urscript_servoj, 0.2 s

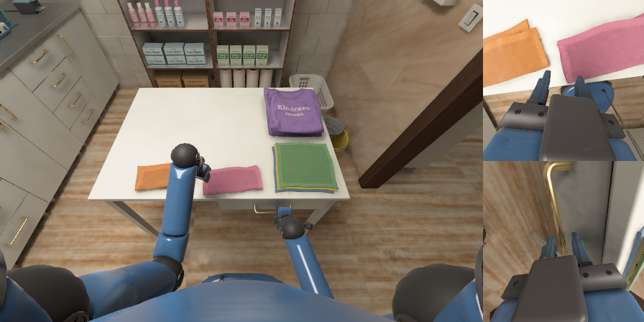R joints -12 -20 102 -9 -47 -74, 430 -170 717, 59 0 -81, 81 0 59, 33. L joints -9 7 116 -3 -107 -12, 507 159 903, 28 0 -96, -33 -94 -10, 49. Torso joints 667. Base. Head 0 55. Camera 102 0 1582, 57 0 -82, 0 -100 0
servoj([-0.2049, -0.3416, 1.7761, -0.1612, -0.8184, -1.2973]) # right
rq_move(166) # right
servoj([-0.1558, 0.1266, 2.0198, -0.0473, -1.8687, -0.2137]) # left
rq_move(121) # left
set_torso([0.667])
set_base([0.000, 0.000, 0.0000])
set_head([-0.0024, 0.9596])

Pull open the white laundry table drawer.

servoj([-0.2022, -0.3298, 1.7506, -0.1613, -0.8047, -1.2975]) # right
rq_move(174) # right
set_base([0.000, 0.000, -0.0001])
